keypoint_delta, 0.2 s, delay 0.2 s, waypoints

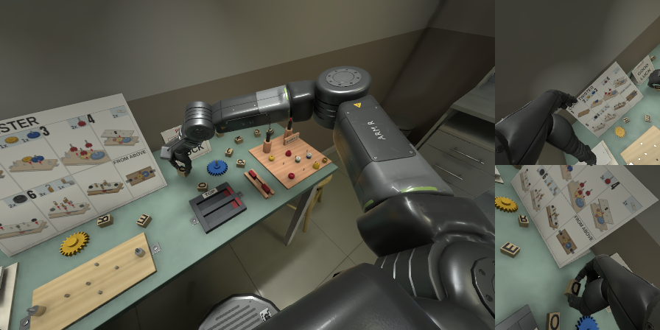R -204 438 397, 2 100 -1, -89 2 45, 14, tips 15 27 124, 15 68 125, 7 44 68, -10 40 60, -21 40 55. L -455 30 146, 0 100 0, 43 0 -90, 96, tips 15 12 123, 21 -106 124, 4 -106 125, -13 -107 122, -28 -104 102. Base. Head -26 45. Camera 526, 1 73 69, 100 -1 0

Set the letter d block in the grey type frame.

R552501440499496480533500480t501520494i503479493m500501495r500501497l500501497 L500500500500500500500500499 B500500500
